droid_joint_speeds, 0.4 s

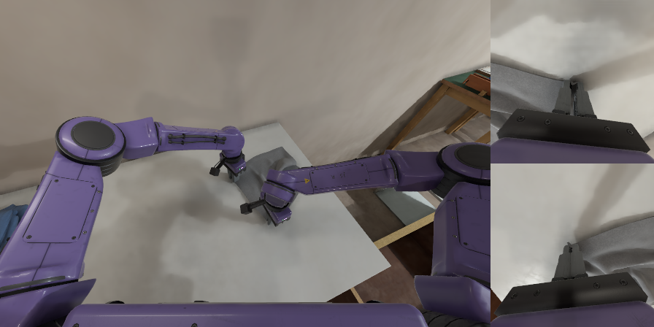R joints 98 37 67 126 60 85 -53, 357 -86 838, 0 0 -100, 89 45 0, 4. L joints 103 11 53 78 -48 -70 28, 539 45 816, 0 0 -100, 75 66 0, 12. Torso joints 716. Base. Head 0 52. Camera 125 0 1426, 62 0 -78, 0 -100 0

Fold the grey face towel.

[0.00, 0.00, 0.00, 0.00, 0.00, 0.00, 0.00, 0.99, 0.01, -0.01, 0.00, 0.02, 0.01, 0.00, 0.02, 0.95, 0.000, 0.000, 0.000, 0.000, 0.00, 0.00]
